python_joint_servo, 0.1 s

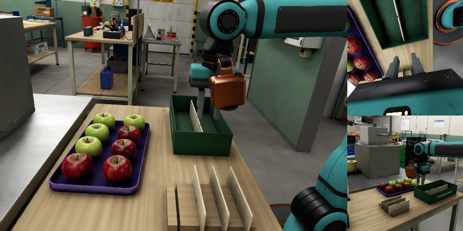R joints -9 -16 111 0 85 -84, 490 70 998, 0 -1 -100, -100 -5 0, 32. Camera 591 675 1238, -2 -92 -39, -100 -1 8
arm.servo_j([-0.166, -0.272, 1.930, -0.009, 1.484, -1.459])
arm.gripper.move(0.032)

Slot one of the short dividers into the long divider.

arm.servo_j([-0.330, -0.249, 1.920, 0.001, 1.469, -1.296])
